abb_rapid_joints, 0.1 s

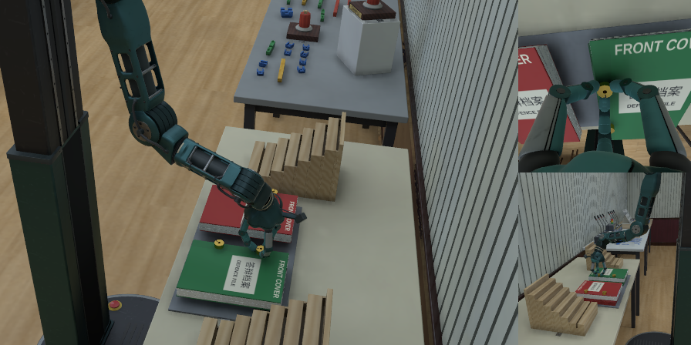R joints 18 7 72 40 -72 96, 429 -43 817, -1 0 -100, -56 -83 0, 19, tips 0 -18 152, 16 9 151, -15 9 151. Torso joints 832. Base. Camera 556 -1265 1900, -10 82 -57, 99 16 6
MoveAbsJ [18.1,7.2,71.9,40.5,-71.7,95.7], vmax, fine, tool0;
g_MoveTo 19.1;
Set_thumb [0.0,-17.8,151.7];
Set_index [15.6,9.0,151.4];
Set_middle [-15.3,8.8,151.3];
Set_torso [832.0];
Set_base [0.0,0.0,0.0];

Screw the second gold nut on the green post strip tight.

MoveAbsJ [14.9,1.8,78.6,32.8,-53.8,123.9], vmax, fine, tool0;
g_MoveTo 3.7;
Set_thumb [0.0,-9.0,147.4];
Set_index [7.0,2.5,146.3];
Set_middle [-6.4,1.9,146.3];
Set_base [0.1,0.0,0.0];
